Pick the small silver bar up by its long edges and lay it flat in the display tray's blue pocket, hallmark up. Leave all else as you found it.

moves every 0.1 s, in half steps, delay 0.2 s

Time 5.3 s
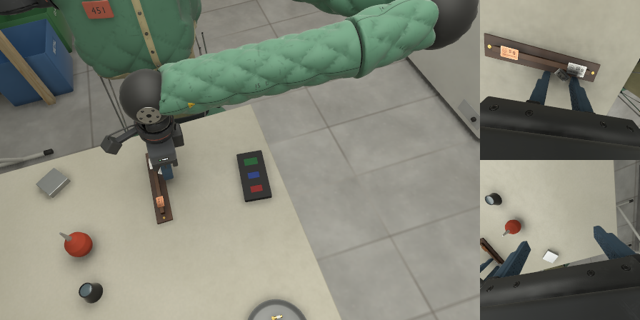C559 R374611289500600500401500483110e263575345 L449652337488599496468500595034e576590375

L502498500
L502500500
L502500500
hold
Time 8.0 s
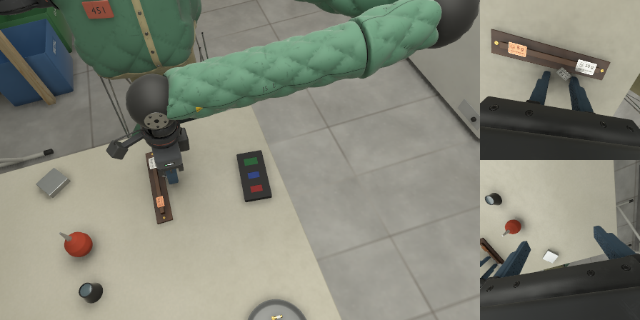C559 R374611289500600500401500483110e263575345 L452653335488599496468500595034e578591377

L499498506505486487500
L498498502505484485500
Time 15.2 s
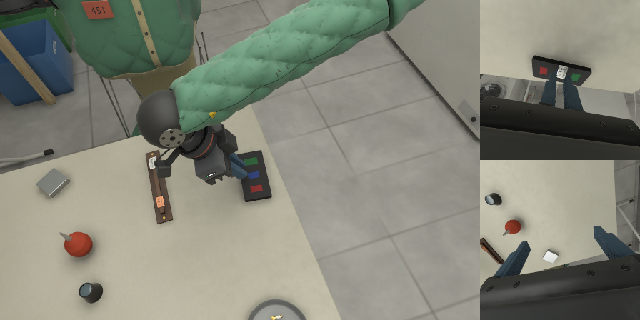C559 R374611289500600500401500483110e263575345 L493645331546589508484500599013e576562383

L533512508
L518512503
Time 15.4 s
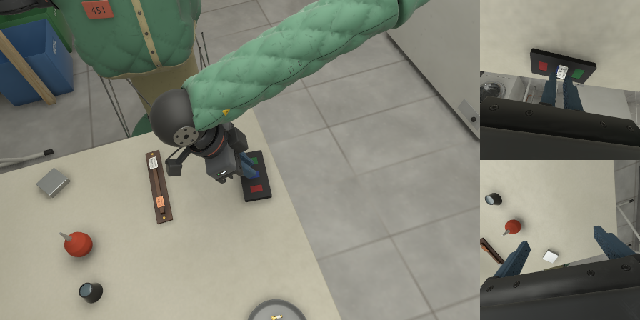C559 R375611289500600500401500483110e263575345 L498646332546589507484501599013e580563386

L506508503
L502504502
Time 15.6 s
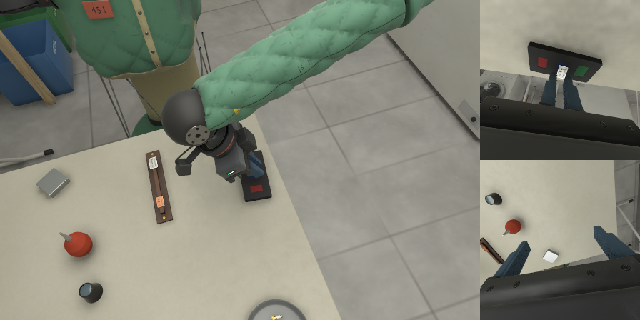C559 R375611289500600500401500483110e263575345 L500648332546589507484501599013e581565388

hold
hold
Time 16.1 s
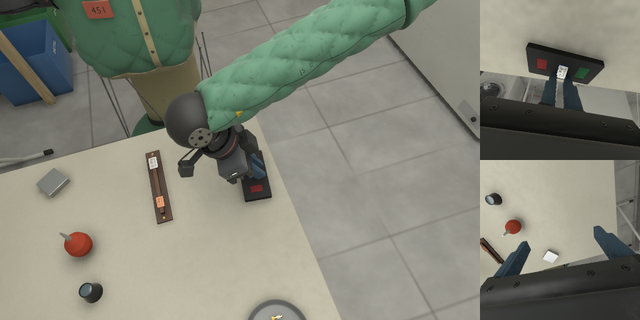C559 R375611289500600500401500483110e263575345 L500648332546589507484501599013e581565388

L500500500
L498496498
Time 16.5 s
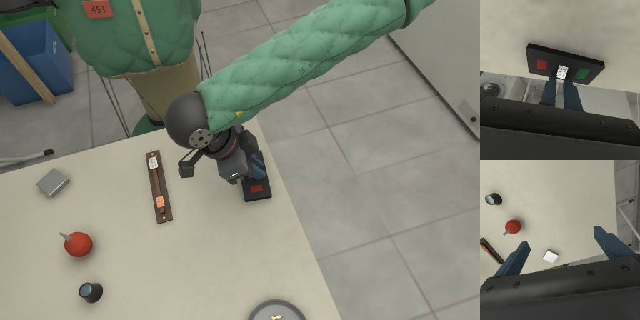C559 R375611289500600500401500483110e263575345 L500649332546589507484501599013e581564387

hold
hold
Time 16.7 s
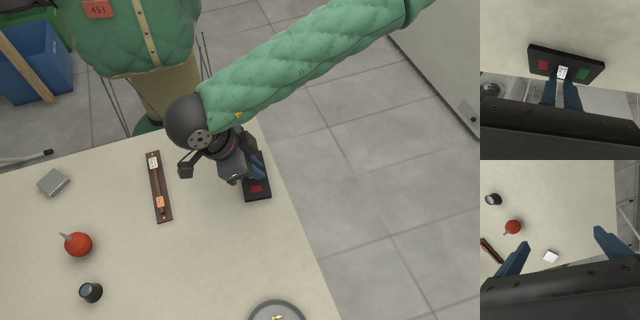C559 R375611289500600500401500483110e263575345 L500649331546589507484501599013e580564387

hold
L500498502496502501500
L500498500494502501500
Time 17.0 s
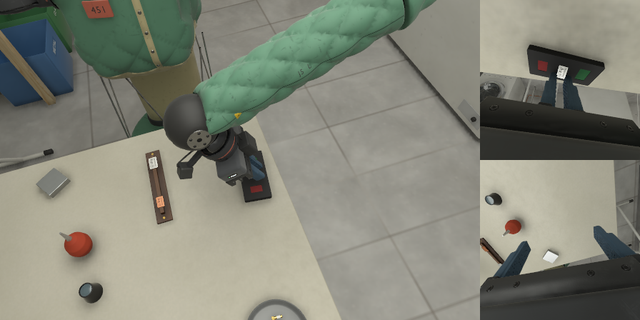C559 R375611289500600500401500483110e263575345 L500649331546589507484501599013e580564387

L500500502491502502500
L500500502493502507500
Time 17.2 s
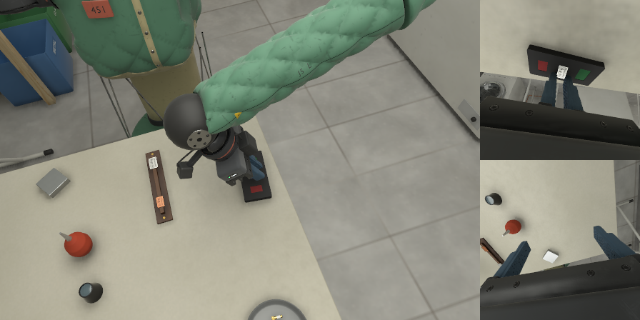C559 R375611289500600500401500483110e263575345 L500649331546589505485503599013e581564388

L502500502
hold
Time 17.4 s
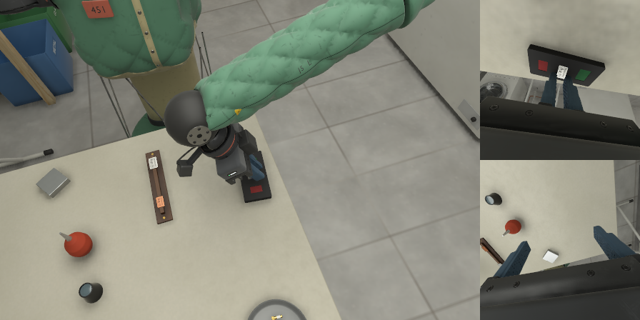C559 R375611289500600500401500483110e263575345 L500649331545590502485505599013e582565389

hold
L500498502
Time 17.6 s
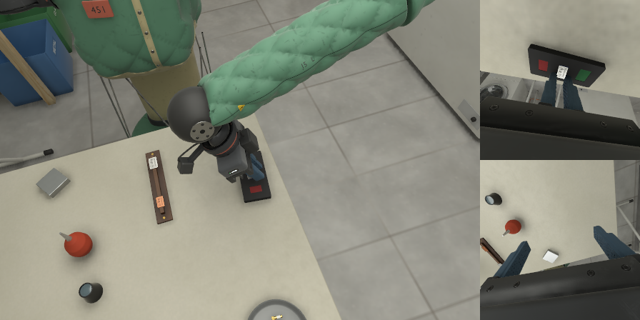C559 R375611289500600500401500483110e263575345 L500649331543590501485506599013e583565390

hold
hold
L502498502500498502500
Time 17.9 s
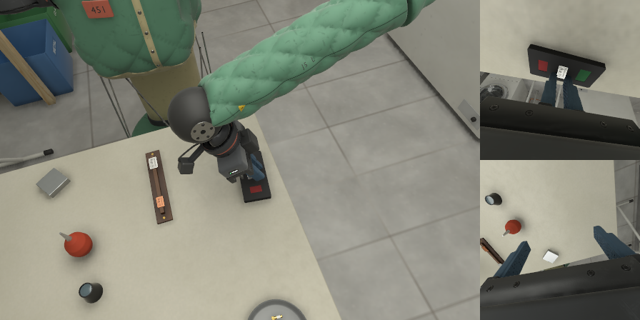C559 R375611289500600500401500483110e263575345 L500649331543590501485506599013e582565390

L500498502501498504500
L500498502501500506500
L500500502501500506500
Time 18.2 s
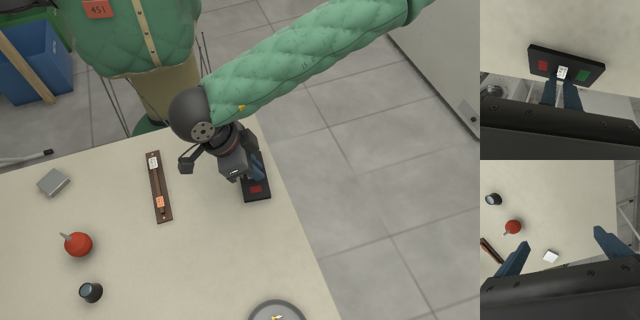C559 R375611289500600500401500483110e263575345 L500649331542591502484506599013e583566390

hold
hold
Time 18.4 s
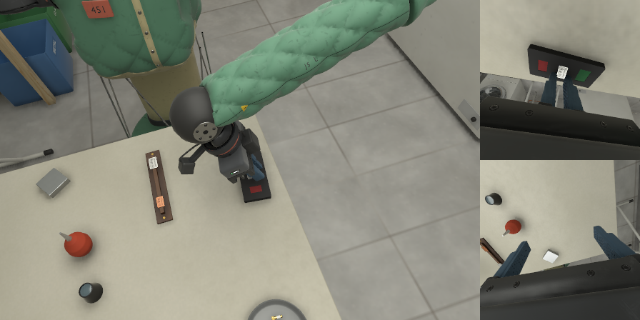C559 R375611289500600500401500483110e263575345 L500649331540592502484505599013e584566391

L500498502500500500510
L500498502500500500506
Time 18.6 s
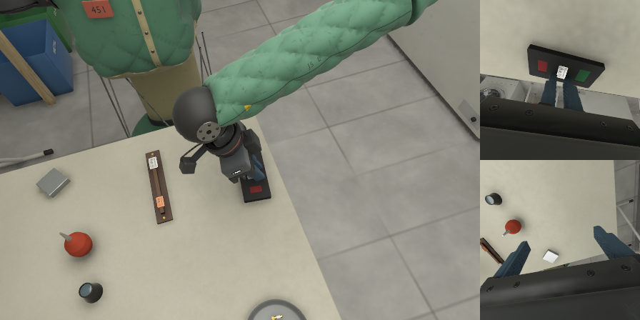C559 R375611289500600500401500483110e263575345 L500649331539592502484504599013e584567391

hold
hold
L502496502
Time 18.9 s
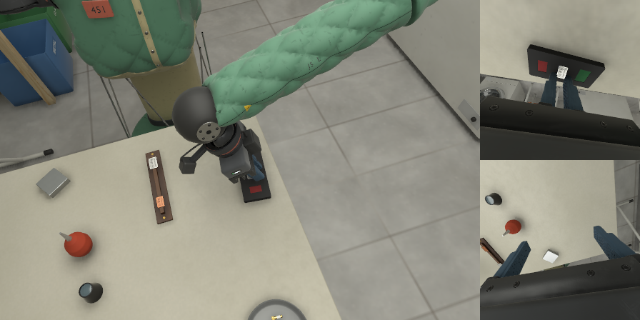C559 R375611289500600500401500483110e263575345 L500649331539592502484504599021e584567391

L502492502
L498484502498500500526
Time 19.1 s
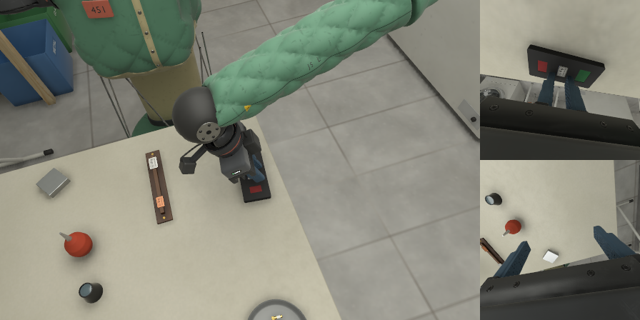C559 R375611289500600500401500483110e263575345 L500649331539592502484504599019e584567391

L490464500
L480446500500500500535
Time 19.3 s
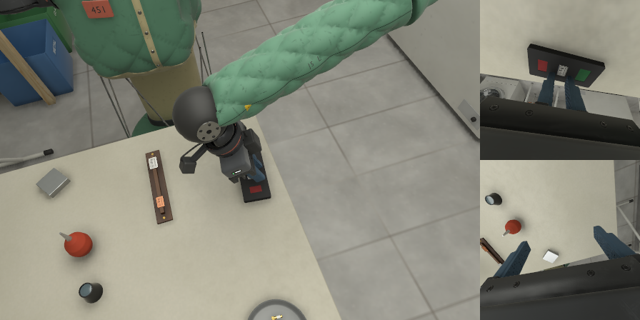C559 R375611289500600500401500483110e263575345 L500649331539592502484504599019e584566391

L476440499e482472486
L476442499e480470486
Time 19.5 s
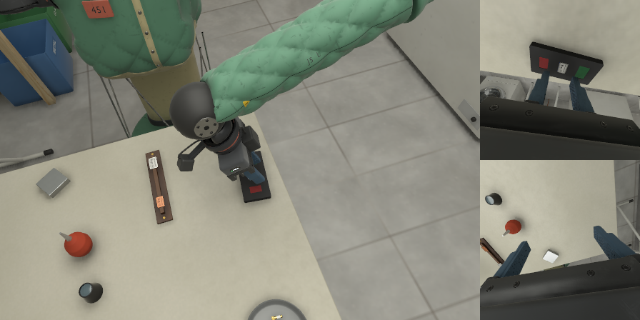C559 R375611289500600500401500483110e263575345 L498644331539592502484505599055e583564391

L482452501e484476489
L487464502
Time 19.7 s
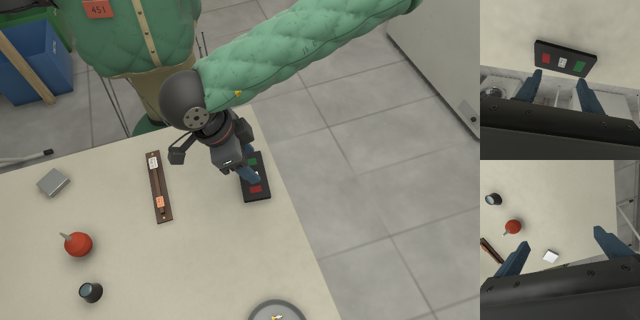C559 R375611289500600500401500483110e263575345 L495638331539592502484505599060e581560390

L493482503
L500492502
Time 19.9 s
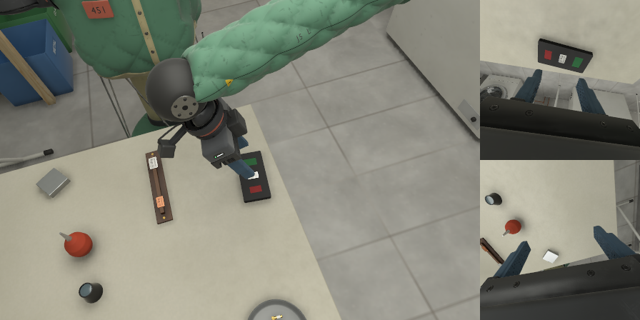C559 R374611289500600500401500483110e263575345 L493633331539592502484505599060e580557390

hold
hold
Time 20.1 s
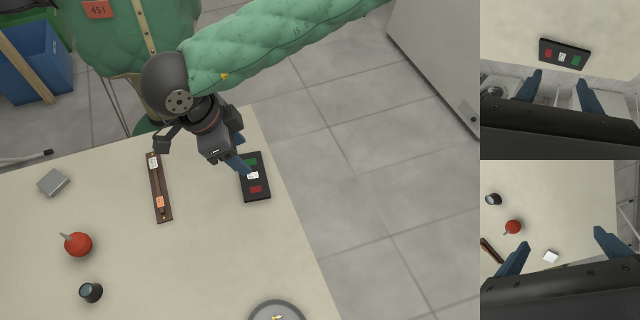C559 R375611289500600500401500483110e263575345 L493632331539592502484505599060e580557390

hold
hold
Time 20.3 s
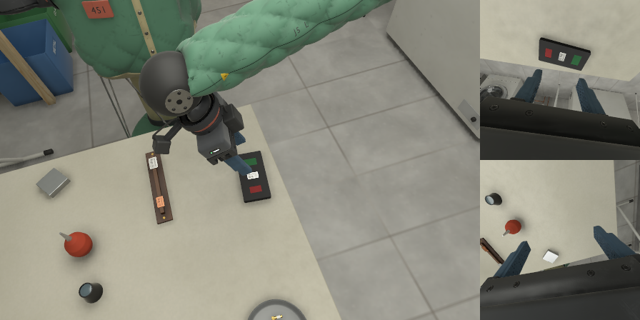C559 R375611289500600500401500483110e263575345 L493632331539592502484505599060e580557390

hold
hold
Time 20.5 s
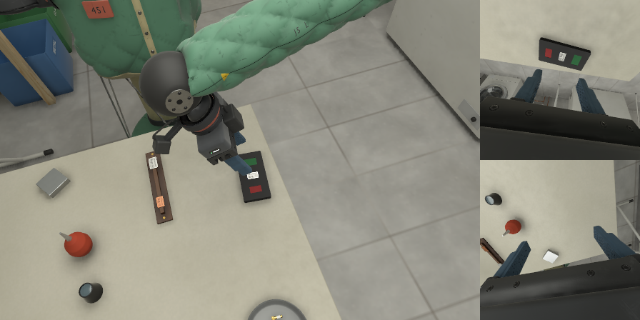C559 R375611289500600500401500483110e263575345 L493632331539592502484505599060e580557390

hold
hold
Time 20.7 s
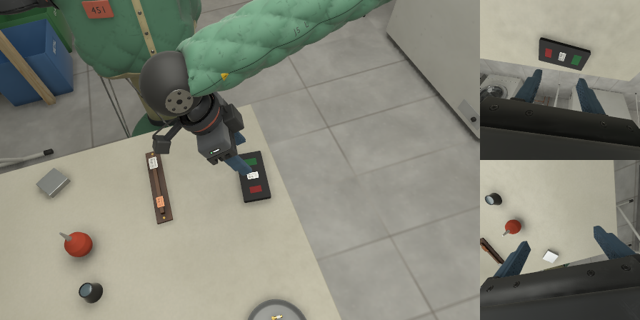C559 R375611289500600500401500483110e263575345 L493632331539592502484505599060e580557390

hold
hold
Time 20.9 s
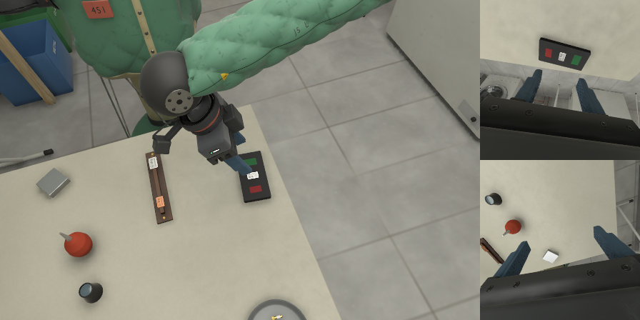C559 R375611289500600500401500483110e263575345 L493632331539592502484505599060e580557390

done
